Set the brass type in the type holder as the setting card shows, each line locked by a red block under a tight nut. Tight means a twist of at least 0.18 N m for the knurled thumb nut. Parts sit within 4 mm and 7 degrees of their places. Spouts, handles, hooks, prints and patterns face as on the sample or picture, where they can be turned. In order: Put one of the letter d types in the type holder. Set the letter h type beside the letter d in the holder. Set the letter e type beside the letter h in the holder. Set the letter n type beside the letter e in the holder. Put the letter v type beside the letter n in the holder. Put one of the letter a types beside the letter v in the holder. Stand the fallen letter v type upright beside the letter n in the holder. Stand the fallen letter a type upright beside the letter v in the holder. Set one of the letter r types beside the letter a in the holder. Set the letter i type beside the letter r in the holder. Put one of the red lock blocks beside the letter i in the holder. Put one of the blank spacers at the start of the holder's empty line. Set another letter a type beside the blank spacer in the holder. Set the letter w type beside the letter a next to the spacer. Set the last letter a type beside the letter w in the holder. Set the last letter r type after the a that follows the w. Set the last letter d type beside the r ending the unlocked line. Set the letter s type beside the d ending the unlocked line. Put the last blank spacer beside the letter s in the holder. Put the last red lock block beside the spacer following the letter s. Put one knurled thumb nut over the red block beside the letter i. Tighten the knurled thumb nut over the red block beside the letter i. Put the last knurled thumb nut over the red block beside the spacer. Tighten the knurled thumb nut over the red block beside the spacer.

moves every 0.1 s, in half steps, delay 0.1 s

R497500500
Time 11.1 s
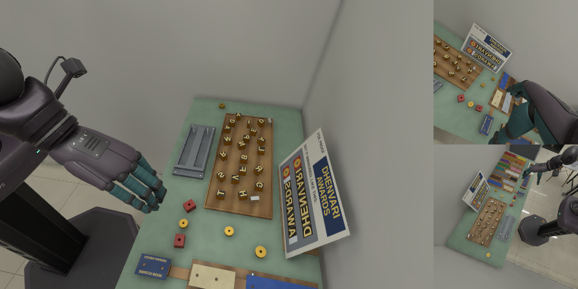C547 R464587304500600500597500478096t515488623i521606624m504606625r487607622l472604602e366485326

Rm500498500
R499498498i498500500m500481499r500489501l500498501
R499498498i496500500m500456485r500458494l502476507
Ri495500500m502444462r502436467l506446496
Rm502457456r503448447l507438468
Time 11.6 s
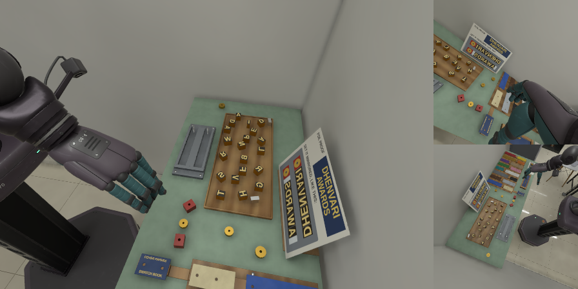C547 R464587304500600500597500478081t515488623i518606624m504563611r488565615l474579609e366485326

Ri498500500m502481468r502476454l504461454
Rm501495486r501496475l502487462
Rm500499493r500500493l500501484
Rm500500495l501500495
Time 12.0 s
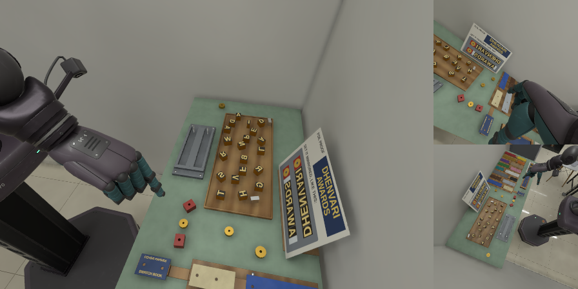C547 R464587304500600500597500477072t515488623i516605624m506543578r490540568l478539562e366485326

R497496500r500500498
R497486500l500500498e500486500
R499472498e500472500
R499454498l500500499e500456500
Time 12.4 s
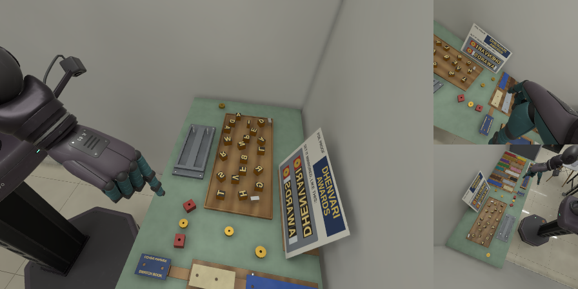C547 R464585304500600500597500478072t515488623i516605624m506544574r490540566l478539560e365484326

R499442498e497448503
R497432500e493444508
R497434500e495444504
R497440500e498444501
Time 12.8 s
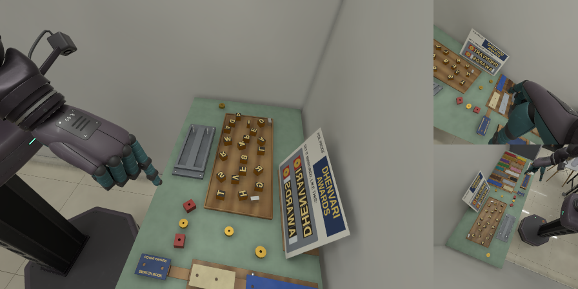C547 R464575304500600500597500477072t515488623i516605624m506544574r490540566l478539560e365475327

R497444500e502444499
R499446498e502444499
R499444498e500444500
R499446498e500446500
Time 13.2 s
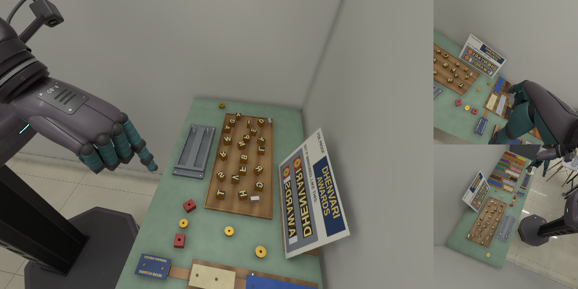C547 R464566304500600500597500478072t515488623i516605624m506544574r490540566l478539560e365466327

R497446500e500446500
R497444500e500446500
R497444500e500444500
R497444500e500444500
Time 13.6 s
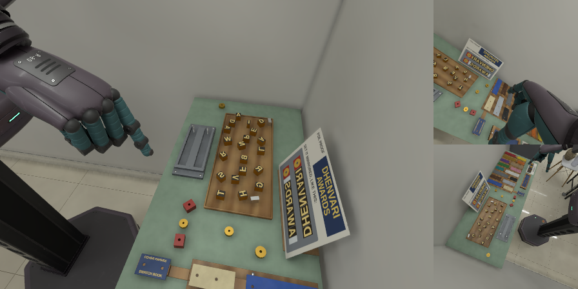C547 R464557304500600500597500478072t515488623i516605624m506544574r490540566l478539560e365457327

R499446498e502444499
R499452498e503446495
R499464498e507452492
R497478500e505468493
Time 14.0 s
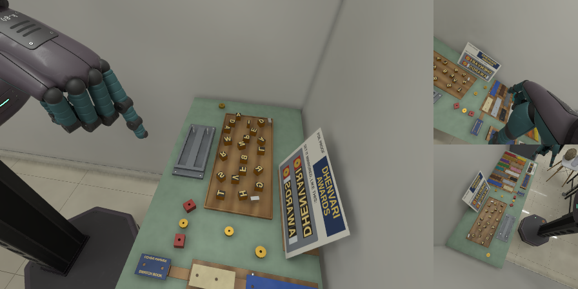C547 R464549304500600500597500478072t515488623i516605624m506544574r490540566l478539560e365448326

hold
hold
hold
R499498498
B506505500
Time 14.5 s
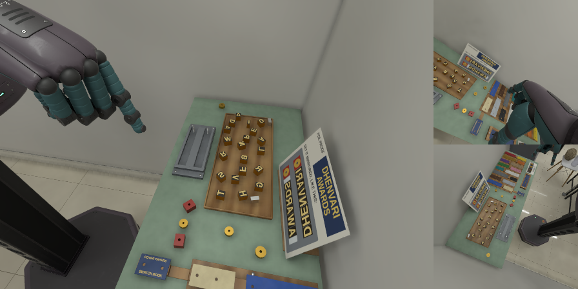C547 R464548304500600500597500478072t515488623i516605624m506544574r490540566l478539560e366446326

B517514500
B529525500
B539533500
B545538500
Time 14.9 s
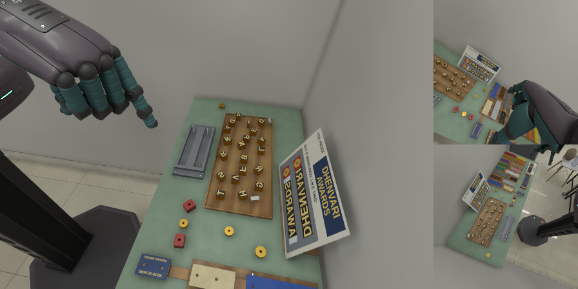C547 R472548309500600500597500477072t515488623i516605624m506544574r490540566l478539560e378446332

B546539500
B543536500
B537531499
B528523499
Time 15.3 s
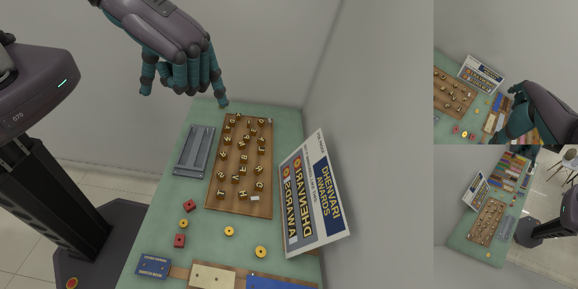C547 R495548321499600500597500477072t515488623i516605624m506544574r490540566l478539560e399446343

B516513500
hold
hold
hold
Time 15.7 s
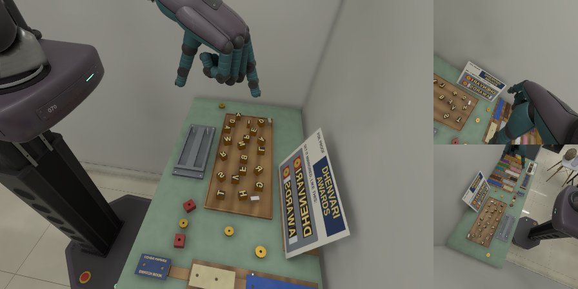C547 R502548324500600500597500477072t515488623i516605624m506544574r490540566l478539560e403446345

hold
hold
hold
hold
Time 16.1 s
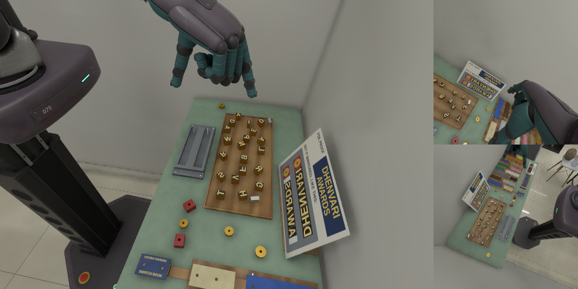C547 R501548323500600500597500477072t515488623i516605624m506544574r490540566l478539560e403446345

hold
R501494507500496500500t500504501i499496501
R507492518497490500500t500512501i499489501
R516508536496478501500t500511501i500489501
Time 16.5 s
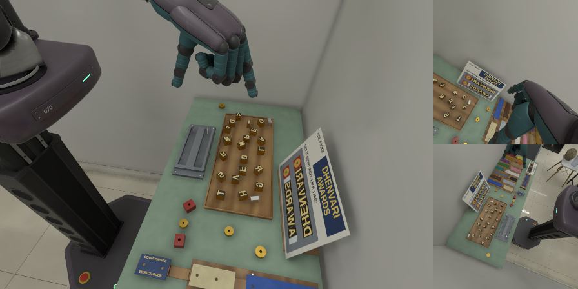C547 R502548324500600500598500478069t515490624i515603625m506544574r490540566l478539560e403446345

R527530555493466501500t500513500i500487500
R536558576490454500500t500512500i500487500
R543576591489444499500t500513500i500487500
R547588599489438499500t500514500i500487500
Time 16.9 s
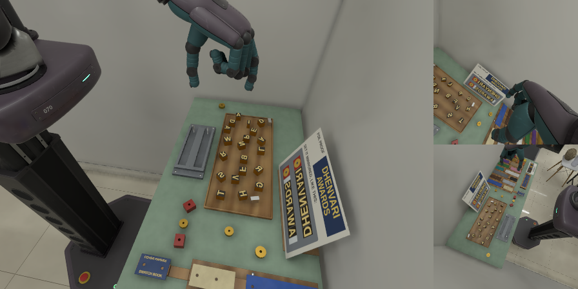C547 R506553333500600495600500498044t515506624i515586625m506544574r490540566l478539560e411448338

R546592602489434499500t500512500i500488500
R546594602489434496500t500510500i500495500
R545596600491432495500t500502500i500496500
R545596600489432493500t500502500i500498500
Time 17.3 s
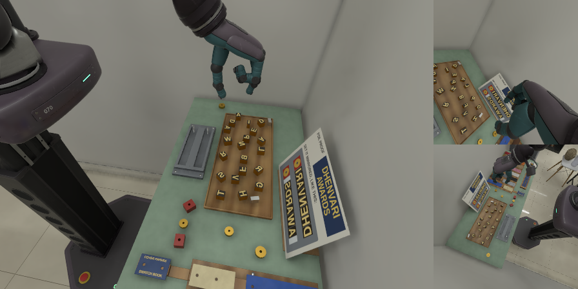C547 R515568349503599489594501534024t515520624i515574625m506544574r490540566l478539560e430454330

R544596598491432492500t500499500
R544596598491434492500t500505499i500494499m500500498r500501498l501500498
R541596598492434491500t500502500i500498500m501500500r500501500l501500500
R542596597494432489500t500506499i500494499m500500499r500500499l500500499
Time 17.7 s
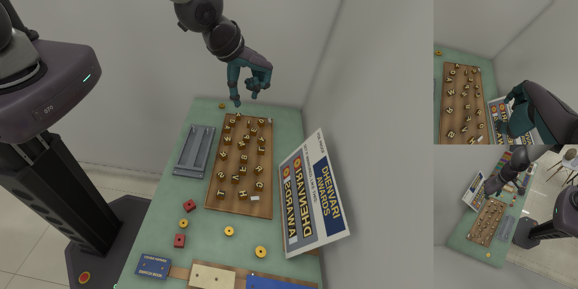C547 R523584365511598486574501567020t515522624i515570625m506544573r490540565l479539559e450467324

R542596597494432489500t500499500i500502500m500500501r500500501l500500501
R543596594496432488500
R543596594496432488500i500503501
R542596593497432487500
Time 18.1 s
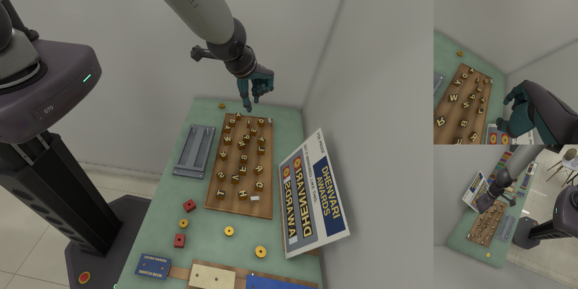C547 R530600382522597489543501590020t515522624i515571625m506543574r490540566l479539559e468489317

R544596593499434486500
R546596592499434486500
R545598590501434486500
R543598588501434486500
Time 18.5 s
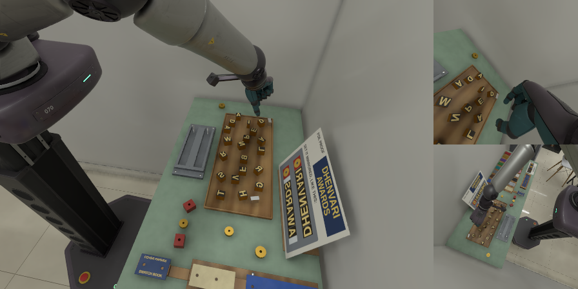C547 R539616398532595498507500600021t515522624i515572626m506543574r490540566l479539560e479522313

R541598585503436487500
R536592576503442487500
R529584564502452490500
R518568542504468492500
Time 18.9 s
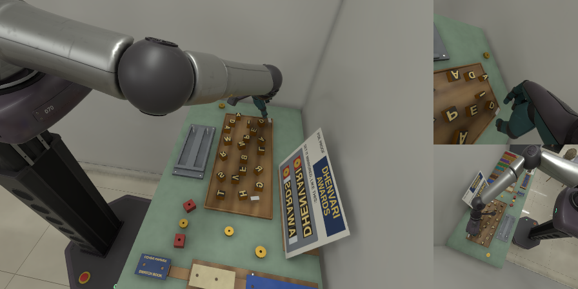C547 R546632412536593511472500596021t515522624i515572626m506543574r490540566l479539560e482550324

R509550524503480495500
R503528510
R501512502
hold
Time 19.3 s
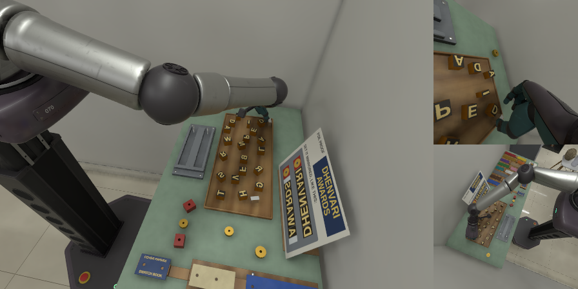C547 R548640417537591517461499592021t515522624i515572626m506543574r490540566l479539560e482558330

hold
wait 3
R496496498
R495494497
hold
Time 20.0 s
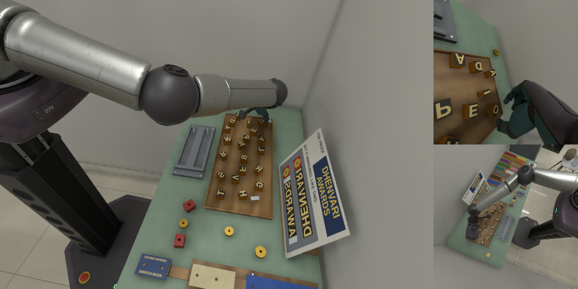C547 R548640417537591517461499592021t515522624i515572626m506543574r490540566l479539560e482558330

R496496498
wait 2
R497504500
R497510500
R497520503
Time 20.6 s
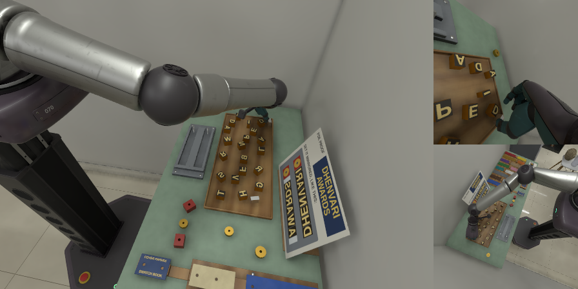C547 R548640417537591516461499592021t515522624i515572626m506543574r490540566l479539560e482558330

R497524503499500498500
R497528503
R497530500t500504501i500494500
R497524500
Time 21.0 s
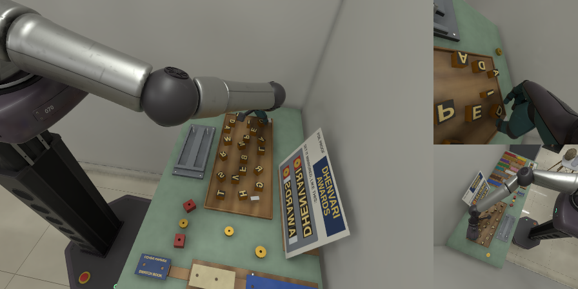C547 R548644417537591516461500592021t515522624i515572626m506543574r490540566l479539560e481561332

R498516501t500504500i500494500
Rt500506500i500494500
Rt500506500i500494500
Ri500494500
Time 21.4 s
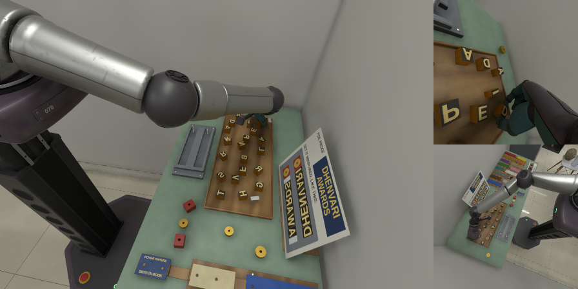C547 R548647417538591516461500592012t515527625i515565626m506543574r490540566l479539560e481562333

Rt500503499i500495499
Rt501507498i501491497m500500497r500500497l500500498
R497498497l501500497
R496486498t501511497i502490497m500500497r500500497
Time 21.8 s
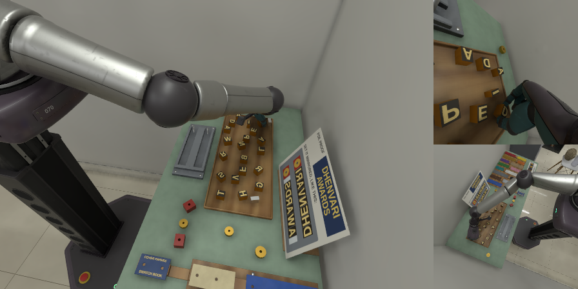C547 R548648417538591516461500592011t515527625i515563626m506544572r490540564l479539558e481562333

R496470498500498500500t501511498m500500497r500500497l501501497
R493448495
R487438487500494500500m500500497r500500497l500500498
R466442468500486500500m500500497r500500497l500500498e496470447
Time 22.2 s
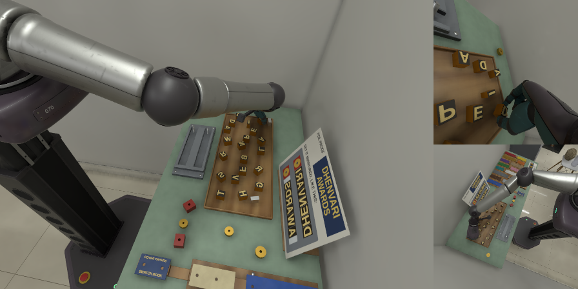C547 R547641417537591516459500591011t515527625i516563626m506544569r490540561l479540555e482558330

R443458446500474500500
R418472425500462500500m500500497r500501498l500501498
R403480409500454500500
R394486401501450502500
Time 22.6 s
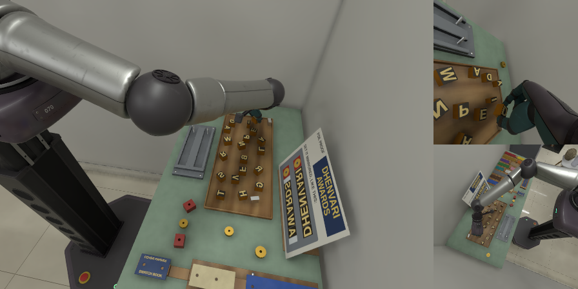C547 R536636407534591522444501583011t515528625i516563626m507544565r490541558l479540553e478554317

R390490399500448503500m500501499r499501499l500501499
R388494397500446503500e453498417
R390494399498444501500
R390494399500444500500
